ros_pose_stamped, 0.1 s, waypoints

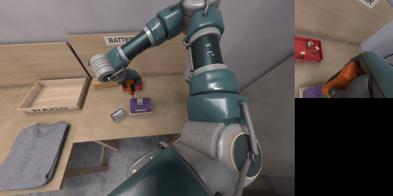R 464 -171 240, 0 -3 -100, 39 -92 2, 33, tips 29 25 124, 19 74 126, 2 71 125, -13 59 120, -28 68 109. Base. Head -35 56. Camera 114 -44 650, 46 -31 -83, -57 -82 0
pose: {position: {x: 0.4639, y: -0.1709, z: 0.2399}, orientation: {x: 0.980, y: 0.201, z: -0.005, w: 0.013}}
gripper: {position: 0.0328}
thumb: {thumb_x: 0.0286, thumb_y: 0.0245, thumb_z: 0.1236}
index: {index_x: 0.0189, index_y: 0.0739, index_z: 0.1258}
middle: {middle_x: 0.0021, middle_y: 0.0707, middle_z: 0.1251}
ring: {ring_x: -0.0127, ring_y: 0.0595, ring_z: 0.1196}
little: {little_x: -0.0280, little_y: 0.0678, little_z: 0.1093}
base: {forward: 0.0000, left: 0.0000, turn_left: 0.000}
head: {pan: -0.604, tilt: 0.979}

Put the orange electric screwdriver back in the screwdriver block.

pose: {position: {x: 0.4635, y: -0.1704, z: 0.2460}, orientation: {x: 0.979, y: 0.205, z: -0.002, w: 0.015}}
gripper: {position: 0.0184}
thumb: {thumb_x: 0.0236, thumb_y: 0.0626, thumb_z: 0.1076}
index: {index_x: 0.0199, index_y: 0.0449, index_z: 0.1158}
middle: {middle_x: 0.0033, middle_y: 0.0562, middle_z: 0.1196}
ring: {ring_x: -0.0127, ring_y: 0.0676, ring_z: 0.1217}
little: {little_x: -0.0279, little_y: 0.0676, little_z: 0.1093}
base: {forward: -0.0002, left: 0.0001, turn_left: 0.000}
head: {pan: -0.601, tilt: 0.978}
